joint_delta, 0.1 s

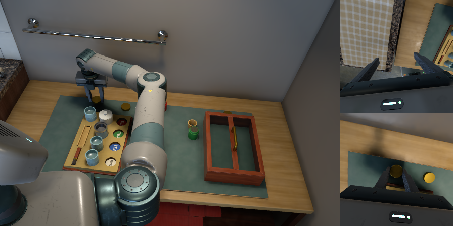R joints 83 22 -92 65 -101 79 -120, 783 -181 45, 13 -4 -99, -29 -96 0, 45. L joints 99 42 -83 90 -83 103 -130, 648 276 280, 0 0 -100, 0 -100 0, 128. Torso joints 688. Base. Camera -227 -185 1015, 64 -24 -73, -27 -96 8

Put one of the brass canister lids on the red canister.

R513594503585505514521490 B500500500
